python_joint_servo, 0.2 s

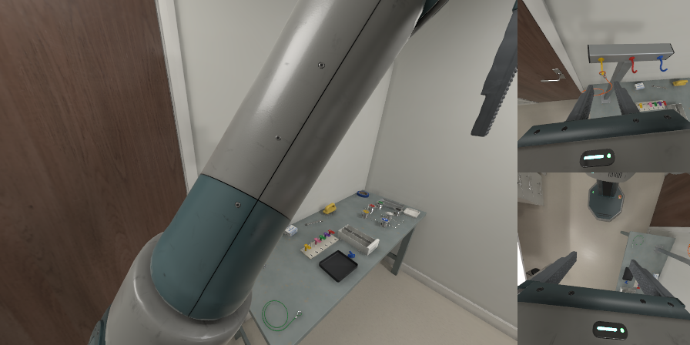R joints 139 6 -82 69 -45 115 -103, 441 32 1625, 0 0 -100, 0 100 0, 128. L joints 150 -12 120 117 30 22 25, 443 633 1422, 14 63 -77, 98 1 18, 49. Torso joints 881. Camera 107 76 1646, 52 78 -35, 83 -56 0
right.servo_j([2.428, 0.100, -1.440, 1.206, -0.781, 2.003, -1.792])
right.gripper.move(0.128)
left.servo_j([2.616, -0.204, 2.096, 2.034, 0.518, 0.392, 0.445])
left.gripper.move(0.049)
torso.move(0.881)

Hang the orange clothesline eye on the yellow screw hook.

right.servo_j([2.428, 0.098, -1.440, 1.203, -0.783, 2.004, -1.794])
left.servo_j([2.643, -0.232, 2.100, 2.034, 0.462, 0.422, 0.496])
left.gripper.move(0.059)
